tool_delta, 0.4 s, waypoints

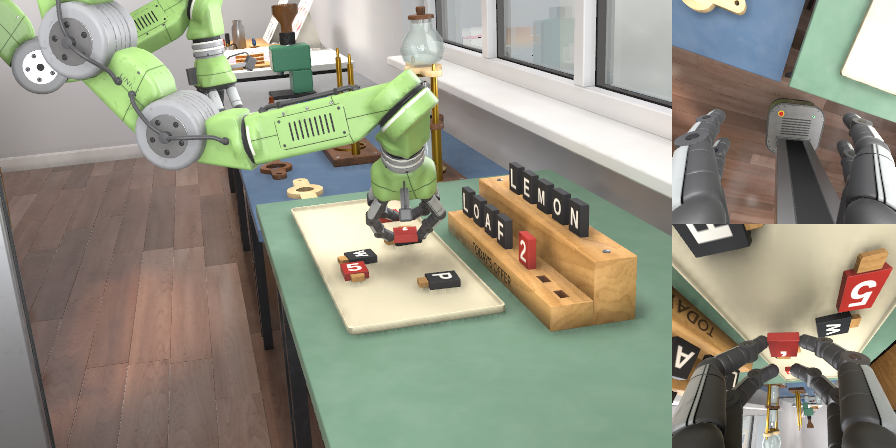R 75 396 1213, 2 82 57, -100 0 3, 32, tips 18 -24 146, 18 24 146, -18 15 144, -18 -14 144. L -241 313 1597, 7 100 -2, 45 -5 -89, 126, tips 18 74 147, 18 -74 147, -18 -74 147, -18 74 147. Base. Camera 460, -2 31 95, 100 8 0

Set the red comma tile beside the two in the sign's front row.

R507491484507498528485t500506498i500491497m500501501r500499501 L499499500500500500500 B500500500
